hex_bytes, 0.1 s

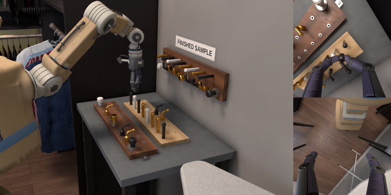R -361 318 513, 0 100 0, 59 0 81, 126, tips 0 -74 146, 0 74 147. L -44 456 1291, 1 100 -1, 28 0 96, 10, tips 0 12 144, 0 -14 146. Base. Camera 1423, 0 36 93, 100 -1 0

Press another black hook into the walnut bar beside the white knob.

8008008008008008000008008008008008008008DE74B7F380B80D7F7FFF800800800800800800800800800
